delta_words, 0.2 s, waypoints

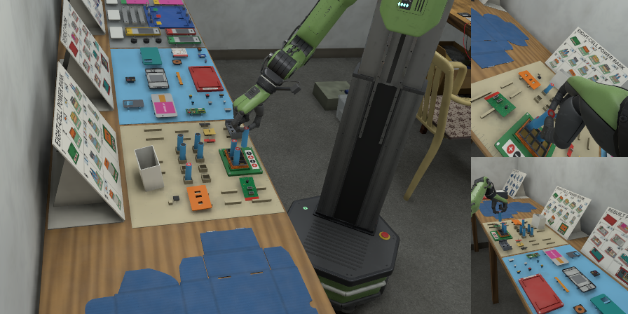R 108 785 1212, -2 100 -2, -86 -3 -51, 5, tips 18 33 106, 18 61 108, 7 45 63, -10 43 56. Base. Camera 922, 6 59 81, 99 -10 0

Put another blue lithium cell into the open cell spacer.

R right 2 down 13 ccw 2 close 5t500506497i501493497m500500500r500500500 B500500500
